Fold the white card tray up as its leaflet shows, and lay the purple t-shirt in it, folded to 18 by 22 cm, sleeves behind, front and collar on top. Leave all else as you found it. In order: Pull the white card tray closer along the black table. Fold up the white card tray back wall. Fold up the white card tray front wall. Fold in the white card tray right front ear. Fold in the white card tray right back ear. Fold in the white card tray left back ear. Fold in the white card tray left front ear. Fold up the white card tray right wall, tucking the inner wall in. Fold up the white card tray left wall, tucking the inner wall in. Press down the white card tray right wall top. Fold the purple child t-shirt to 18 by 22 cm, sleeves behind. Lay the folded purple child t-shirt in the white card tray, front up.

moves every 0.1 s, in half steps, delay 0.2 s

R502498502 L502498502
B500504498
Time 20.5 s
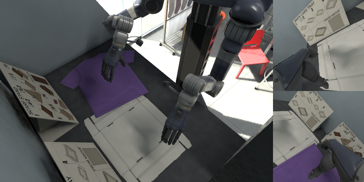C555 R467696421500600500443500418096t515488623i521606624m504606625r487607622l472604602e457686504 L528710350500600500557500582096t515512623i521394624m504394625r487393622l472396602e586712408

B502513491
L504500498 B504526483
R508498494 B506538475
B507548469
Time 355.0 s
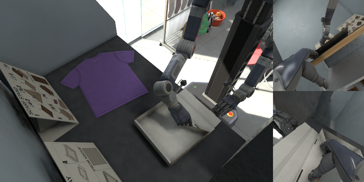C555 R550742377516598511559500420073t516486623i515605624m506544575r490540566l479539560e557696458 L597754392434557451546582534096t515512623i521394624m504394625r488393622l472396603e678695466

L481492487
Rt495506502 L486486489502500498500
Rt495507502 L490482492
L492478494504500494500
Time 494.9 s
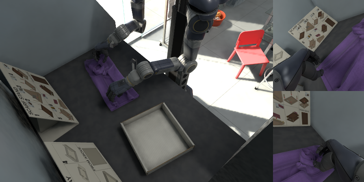C555 R435724470483597482404488525026t515526624i521568626m504567625r487568622l472569609e494716537 L461728408477597494595524522024t515473624i521433625m504433626r488433622l473431610e558716451

hold
hold
R496500492502500498500t500496500i500504500m500505500r500504500l501505500
R489502484506502496500t500487500i500513500m500513500r500511500l501513500
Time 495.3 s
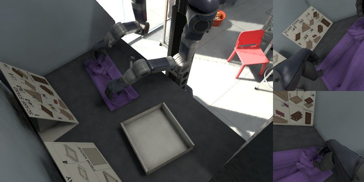C555 R434723469487598485402490519026t515526624i521568626m504567625r487568622l472569609e498716532 L461726409483598497597517517024t515473624i521433625m504433626r488433622l473431610e552715451

R487502482508502494500t500485500i500515500m500515500r500515500l500515500
R487502482508502494500
R487504482508502494500
R489504484508502494500
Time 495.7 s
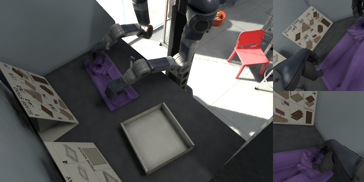C555 R432723467490599489402493520048t515515624i521579626m504579625r487578622l473582610e504715521 L461726409483598497597517517024t515473624i521433625m504433626r488433622l473431610e552715451

R489506486508502494500
R491510486508500494500
R491514486508500494500
R494516488506500494500
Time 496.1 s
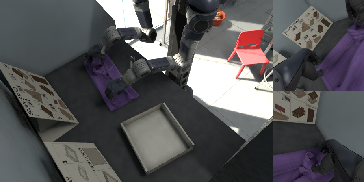C555 R430724463496600495402497521057t515511624i521583626m504583625r487584622l472586609e508712508 L461726409483598497597517517024t515473624i521433625m504433626r488433622l473431610e552715451

R496516494504500496500
R500518500
R502520502
R502520502
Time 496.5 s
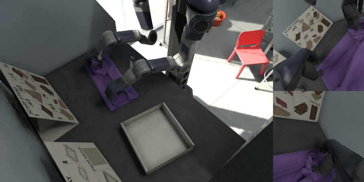C555 R428728460500600500402500520058t515511624i521583626m504583625r487584622l472586609e508710502 L461726409483598497597517517024t515473624i521433625m504433626r488433622l473431610e552715451

R500520502e504502510
R500520502
R502512500
hold
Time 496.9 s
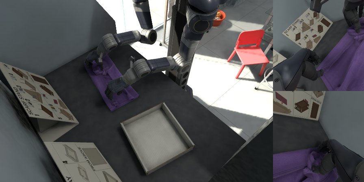C555 R428733461500600500402500521058t515511624i521583626m504583625r487584622l472586609e508711505 L461726409483598497597517517024t515473624i521433625m504433626r488433622l473431610e552715451

hold
hold
R502498502t500506500i500495500m500495500r500495500l500496500
hold
R504500502t500506500i500495500m500495500r500495500l500496500
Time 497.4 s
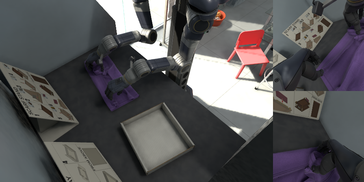C555 R428734460500600500402500521057t515511624i521583626m504583625r487584622l472585609e508711506 L461726409483598497597517517024t515473624i521433625m504433626r488433622l473431610e552715451

Rt500504500i500495500m500495500r500495500l500496500
R504498500t500504500i500495500m500495500r500495500l500496500
R504498500t500503500i500494500m500495500r500495500l500496500
R504500500t500504500i500494500m500495500r500495500l500496500
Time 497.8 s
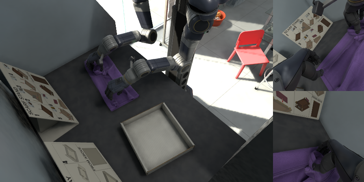C555 R429734461500600500402500521043t515518624i521576626m504576625r487576622l472579610e508712506 L461726409483598497597517517024t515473624i521433625m504433626r488433622l473431610e552715451

R504500502t500504500i500494500m500495500r500495500l500496500
R504500502t500504500i500494500m500495500r500495500l500496500
R504498502t500504500i500494500m500495500r500494500l500496500
R504498500t500504500i500494500m500495500r500494500l500495500
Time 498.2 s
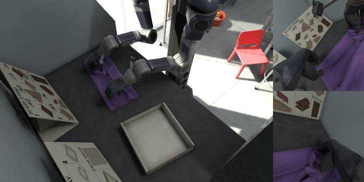C555 R429734460500600500402500521031t515522624i521568626m504569625r487570622l472574610e508712507 L461726409483598497597517517024t515473624i521433625m504433626r488433622l473431610e552715451

R504498500t500504500i500494500m500495500r500494500l501495500
R504500500t499504500i500494500m500495500r500494500l501494500
R504500502t499505500i500494500m500495500r500494500l500494500
R504500502t500505500i500493500m500495500r500494500l500494500
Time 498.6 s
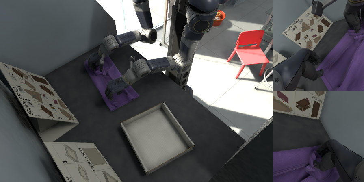C555 R430734460500600500402500521020t516527624i521561626m504563625r487562622l472568610e508712507 L461726409483598497597517517024t515473624i521433625m504433626r488433622l473431610e552715451

R504498500t500505500i500493500m500495500r500494500l500494500
R504498500t500505500i500493499m500495500r500494500l500494500
Rt500505500i500493498m500495500r500494500l500494500
R504500502t500505500m500495500r500494500l500494500
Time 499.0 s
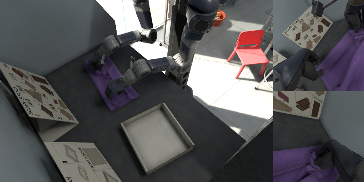C555 R431734460500600500402500521007t515533624i521553626m504557625r487555622l472560610e508712507 L461726409483598497597517517024t515473624i521433625m504433626r488433622l473431610e552715451

Rt500506500m500495500r500495499l500494500
Rt500507500m500494500l500494499
R502498500t500508499
Rt501511497i499496498m500497498
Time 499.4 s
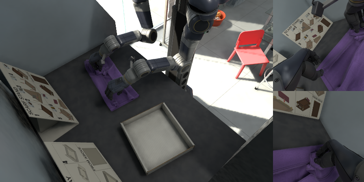C555 R431734460500600500402500521000t515536625i522550626m504551626r487548622l472552610e508712508 L461726409483598497597517517024t515473624i521433625m504433626r488433622l473431610e552715451

Rt503525490i498487495m501493496
Rt505537482i497480491m501490494
Rt506540478i497477489m501488493
hold
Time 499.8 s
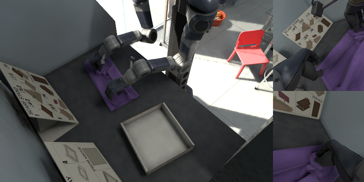C555 R431734460500600500402500521000t514539625i521551626m504550626r487547621l472549609e508712507 L461726409483598497597517517024t515473624i521433625m504433626r488433622l473431610e552715451

R502500502500500502500t506539478m501487493
R508498504502498510500
R516496507503494522500
R522498509505492528500
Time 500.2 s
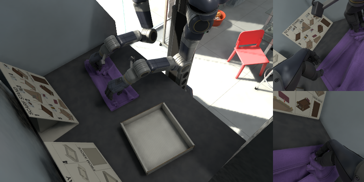C555 R431734460499600500402499520000t515541625i522550626m505550626r487547621l472549609e508712508 L461726409483598497597517517024t515473624i521433625m504433626r488433622l473431610e552715451

R522498507505492530500
R522500507503492526500
R520502507503492524500
R520502507503494524500
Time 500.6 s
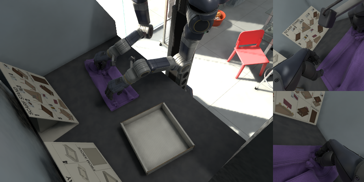C555 R435734461478597503404478514000t515541625i522550626m505550626r487547621l472549609e504715523 L461726410483598497597517517024t515473624i521433625m504433626r488433622l473431610e552715451

R522504509503494522500
R522506509503494522500
R522508509503494520500e475496529
R516504505501496514500
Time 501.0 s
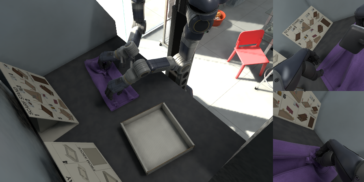C555 R439735463460592503409460509000t515541625i522550626m505550626r487547621l472549609e495716535 L461726409483598497597517517024t515473624i521433625m504433626r488433622l473431610e552715451

hold
R502500500
hold
hold
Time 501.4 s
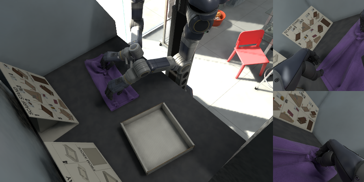C555 R441735464453588503412453506000t515541625i522550626m505550626r487547621l472549609e491715539 L461726409483598497597517517024t515473624i521433625m504433626r488433622l473431610e552715451

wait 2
R498500500502500498500
R494500500502500496500
R492500500
R492500500500500498500
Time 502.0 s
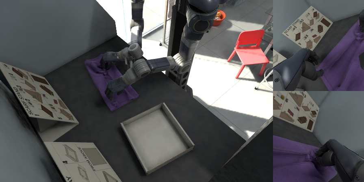C555 R440736464454589504412454506000t515541625i522550626m505550626r487547621l472549609e491715539 L461726409483598497597517517024t515473624i521433625m504433626r488433622l473431610e552715451

R492500500500498496500
R494500500
R496500500500500498500
hold
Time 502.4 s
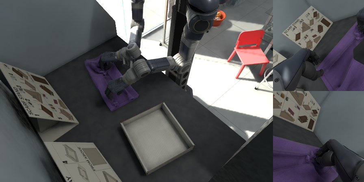C555 R438736464456590503410456505000t515541625i522550626m505550626r487547621l472549609e492715538 L461726409483598497597517517024t515473624i521433625m504433626r488433622l473431610e552715451

hold
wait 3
R502498502t505535482i497481491m500490494r500502501l500501501
R502496502500500498500t503517492i498494497m499500497r500509501l499507501
R504494502498500496500t501495498i499511500m500512500r499515501l499516501
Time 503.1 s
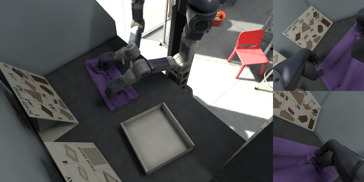C555 R438736464457590503410457505000t515541625i522550626m505550626r487547621l472549609e492715538 L461726409483598497597517517024t515473624i521433625m504433626r488433622l473431610e552715451

R504496502498500496500t501486500i500515501m501516501r500516500l500518500
R502496502500500496500t501483501i500517500m501515500l501511499
R502496502500500496500t500489501i500508499m500506499r501506499l502505499
R504496502500500496500t500497500i500501499
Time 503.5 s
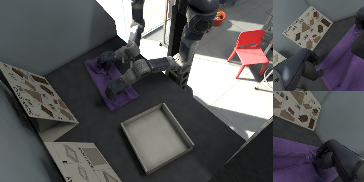C555 R439735464459591503409459506015t515533624i521562626m504563626r487563622l471566610e492715538 L461726409483598497597517517024t515473624i521433625m504433626r488433622l473431610e552715451

R502496502500500496500m500499500r500501500
hold
hold
hold
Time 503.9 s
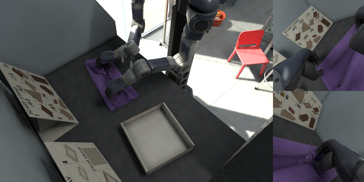C555 R439735464462593503408462506025t515527624i521566625m504567625r487567621l473569609e493715538 L461726409483598497597517517024t515473624i521433625m504433626r488433622l473431610e552715451

R508482506500496492500
R514466511499492484500
R513464522499484484500
R509468528500476488500
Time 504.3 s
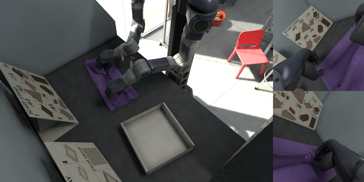C555 R440732465466594502406466504024t515527624i521566625m504566625r487567622l473569609e493715538 L461726409483598497597517517024t515473624i521433625m504433626r488433622l473431610e552715451

R507474534502472488500
R507478536502472488500
R506482538502472490500e457472572
R504488542502472492500
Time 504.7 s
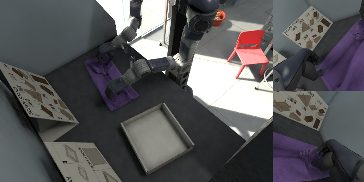C555 R442726471476597497404476486024t515527624i521566625m504566625r487567622l473569609e487713547 L461726410483598497597517517024t515473624i521433625m504433626r488433622l473431610e552715451

R500492542502472492500
R500496544504474494500
R500498546504474494500
R500498544504472494500
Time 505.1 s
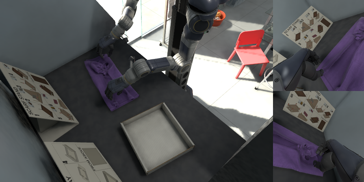C555 R443724480484598494408483465024t515527624i521566625m504566625r487567622l473569609e479705564 L461726410483598497597517517024t515473624i521433625m504433626r488433622l473431610e552715451

R500498544504472494500
R500500542502474492500
R501498526
R502498508500496500500
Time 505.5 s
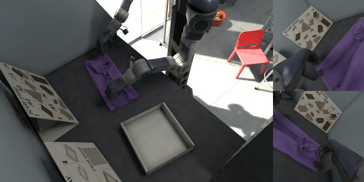C555 R442724490490599494417488446024t515527624i521566625m504566625r487567622l473569609e477689583 L461726410483598497597517517024t515473624i521433625m504433626r488433622l473431610e552715451

hold
hold
hold
Lt515495500i501489501m500495501r500499500
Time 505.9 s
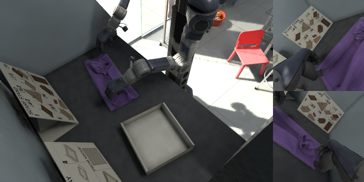C555 R442724492491599494419489443024t515527624i521566625m504566625r487567622l473569609e478682589 L461726410483598497597517517024t515473624i521433625m504433626r488433622l473431610e552715451

Lt538477493i502464498m499472504r499488502l498496500
Lt548459478i504441485m500440496r497458499l495485499
Lt534446462i504444475m500429480r496443490l490463489
Lt502444457i503465478r496441474l490456480
Lt490464471i502484486m501479485l493466479
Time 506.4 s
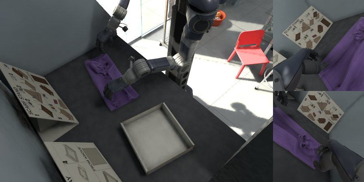C555 R442724492491599494419489443024t515527624i521566625m504566625r487567622l473569609e478683588 L461726410483598497597517517042t562443611i524384618m503386627r486403624l469420609e552715451

Lt491486488i501493493m501491491r499484486
Lt493496499i500496496m500493493r500495495l499495494
L500500504500502500500r500498498l500498497
L491506526500510506500t496498500i500499499m500498498
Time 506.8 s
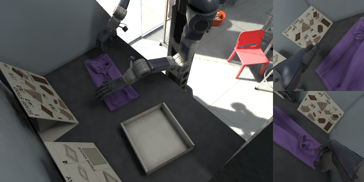C555 R442724492491599494419489443024t515527624i521566625m504566625r487567622l473569609e478683588 L461726410483598497597517517028t560398575i527359599m504351607r483357599l460379588e552715451

L480514551500520512500
L476516561498524512500
L474516561498524512500
L476518561501522514500
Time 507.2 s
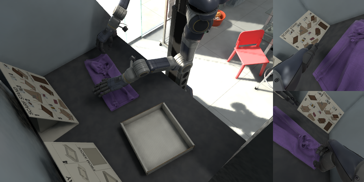C555 R442724492491599494419489443024t515527624i521566625m504566625r487567622l473569609e478683588 L458728415479598498597522509029t556396574i527357597m504346602r483355597l460377585e555716451

L478518561500522512500
L480518563500518508500
L482520563502514506500
L484522563502512506500
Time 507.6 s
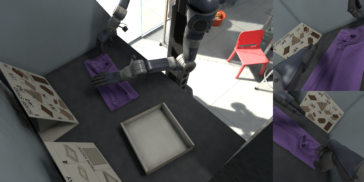C555 R442724492491599494419489443024t515527624i521566625m504566625r487567622l473569609e478683588 L452732429470595502595530492029t555396574i527357597m504346602r483355597l460377585e559716450

L486522563500510506500
L486522563500512506500
L486522563502512504500
L486522563502512504500
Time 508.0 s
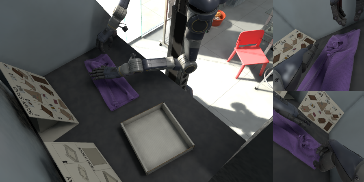C555 R442724492491599494419489443024t515527624i521566625m504566625r487567622l473569609e478683588 L447737443466594506592534483029t555396574i527357597m504346602r483355597l460377585e561716450

L486524559500512506500
L488530553500510506500
L492536544502508504500
L493546532
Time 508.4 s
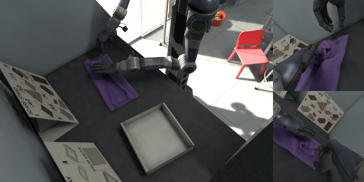C555 R442724492491599494419489443024t515527624i521566625m504566625r487567622l473569609e477683588 L444742457464593510589537475029t555396574i527357597m504346602r483355597l460377585e561716450

L495550520
L500532510
L502510502
hold
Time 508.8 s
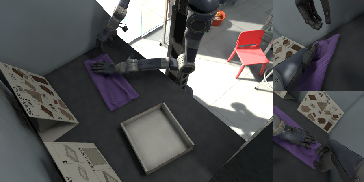C555 R442724492491599494419489443024t515527624i521566625m504566625r487567622l473569609e478683588 L441752465463592512588539472029t555396574i527357597m504346602r483355597l460377585e560716450

hold
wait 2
L502498500500502500500
L502498498
hold
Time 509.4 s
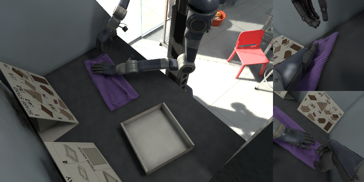C555 R442724492491599494419489443024t515527624i521566625m504566625r487567622l473569609e478683588 L441754465463592512588539472029t555396574i527357597m504346602r483355597l460377585e560716450

hold
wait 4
L504502500
L504508500
L504512500
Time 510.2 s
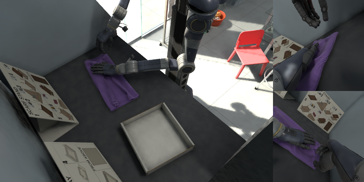C555 R442724492491599494419489443024t515527624i521566625m504566625r487567622l473569609e478683588 L441754465463592512588539471029t555396574i527357597m504346602r483355597l460377585e560716450

L504512500
L504512500
L504512500
L504510500
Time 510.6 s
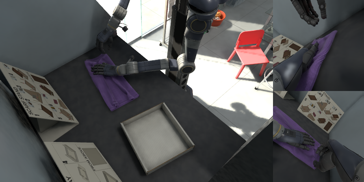C555 R442724492491599494419489443024t515527624i521566625m504566625r487567622l473569609e478683588 L442756465463592512588539471029t555396574i527357597m504346602r483355597l460377585e560716450

L504510500m500501501
L504512500
L504512500i500501502m500502502r500501501
L504512500m500503503
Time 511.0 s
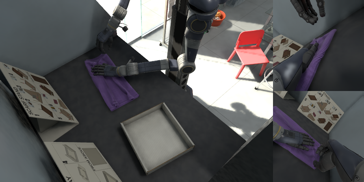C555 R442724492491599494419489443024t515527624i521566625m504566625r487567622l473569609e478683588 L442757465462592512587540471030t555396574i527356596m504345600r483354597l460377585e560716450

L504514500t501501501i500502503
Lm500504504
L506516500i500502502r499502502
Lm500504505
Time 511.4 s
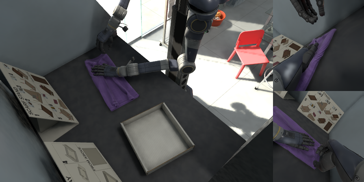C555 R442724492491599494419489443024t515527624i521566625m504566625r487567622l473569609e478683588 L441758465461591513587541472031t555396574i527355595m505345600r483354596l460377585e560716450

L506518500r499502502
Lm499504505r500502502
Li500501501
Li500501500m499505505
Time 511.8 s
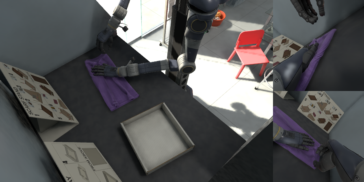C555 R442724492491599494419489443024t515527624i521566625m504566625r487567622l473569609e478683588 L441758465460591513586542472030t556396574i527355596m505346601r482355597l460377585e560716450

Li500501500r500502502
Rt500499500i500502500m500502500r500501500l500502500 Lt500501502i500501499
R500502500t500495500i500505500m500505500r500505500l500505500 L506506498i500500498
R500504504500500498500 L506488498i500499497m499505505
R500506506e514500501 L500472498t502501501i501498495m500504505
R500508506502500500500e520508499 L492462500498500494500t502501500i501497493r500500501
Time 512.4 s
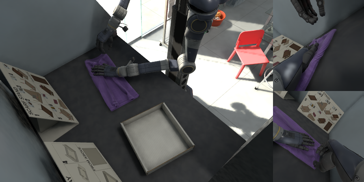C555 R442724492491599494419489443028t515525624i521568625m504569625r487569622l473571609e478683588 L441758465461591513586541472030t556396575i527356596m504347601r482356597l460377585e560716450

R502508504e520510497 L482456501498500492500t502500499i500498497m500499500r500499499
R502508504e520508499 L476458501500500488500i500501501m500497497r500499499
R500508506500502498500e516504501 L472462499499502486500t498499499i499503504m500497497
R500508506 L470466499497502486500m500498497
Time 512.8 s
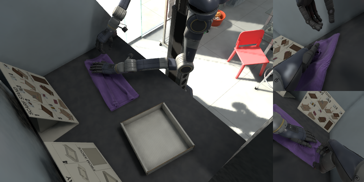C555 R442726493492600495419490443034t515522624i521571625m504571625r487572622l473574609e481684589 L440751465465593512588537471030t558397575i527354592m504350606r482356599l460377585e557716451

R500506506 L468466499497502486500
R502506506502500500500 L468464499499502486500
R502508504 L468464501499502486500
R502508504 L468466503497502486500
